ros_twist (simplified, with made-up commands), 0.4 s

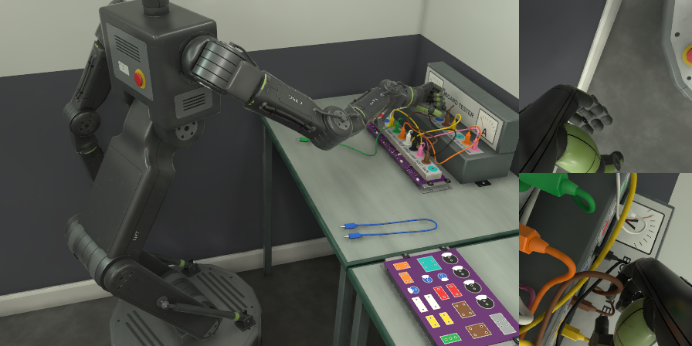R 740 -390 928, 51 -79 -33, 84 54 0, 12, tips 18 28 107, 17 67 108, 6 44 74, -10 40 66, -21 39 59. L -161 304 439, -69 -32 -65, -40 -58 71, 36, tips 15 -21 124, 21 -72 126, 4 -73 125, -12 -73 122, -27 -75 109. Base. Camera -602 -1142 1668, 53 64 -55, 77 -64 -1

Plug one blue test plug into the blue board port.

right_twist: {linear: {x: -0.171, y: 0.055, z: 0.074}, angular: {x: 0.29, y: 0.30, z: 0.10}}
right_gripper: {position: 0.012}
right_thumb: {thumb_x: 0.000, thumb_y: 0.000, thumb_z: 0.000}
right_index: {index_x: 0.003, index_y: -0.001, index_z: 0.001}
right_middle: {middle_x: 0.000, middle_y: 0.000, middle_z: 0.000}
right_ring: {ring_x: 0.000, ring_y: 0.000, ring_z: 0.000}
right_little: {little_x: 0.000, little_y: 0.000, little_z: 0.000}
left_twist: {linear: {x: 0.000, y: 0.000, z: 0.000}, angular: {x: 0.00, y: 0.00, z: 0.00}}
left_gripper: {position: 0.037}
left_thumb: {thumb_x: 0.000, thumb_y: 0.000, thumb_z: 0.000}
left_index: {index_x: 0.000, index_y: 0.000, index_z: 0.000}
left_middle: {middle_x: 0.000, middle_y: 0.000, middle_z: 0.000}
left_ring: {ring_x: 0.000, ring_y: 0.000, ring_z: 0.000}
left_little: {little_x: 0.000, little_y: 0.000, little_z: 0.000}
cmd_vel: {linear: {x: 0.000, y: 0.000}, angular: {z: 0.000}}
